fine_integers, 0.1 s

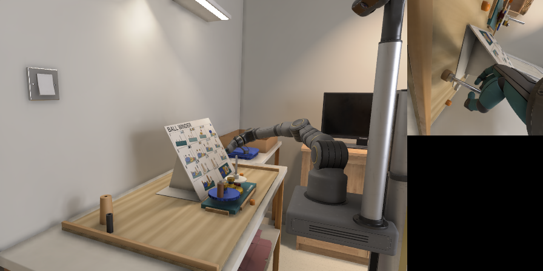R 583 -245 76, 87 16 -47, -18 98 0, 11, tips 14 23 90, 15 56 91, 5 37 62. Base. Camera 83 1034 391, 41 -90 -15, -91 -42 1
58303,-24509,7594,-1845,20493,1088,1122,1432,2273,9018,1465,5645,9147,522,3666,6226,0,0,0

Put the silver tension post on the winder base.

58293,-24545,7612,-1837,20479,1066,910,1432,2473,9018,1465,5345,9147,519,3692,6285,19,10,0
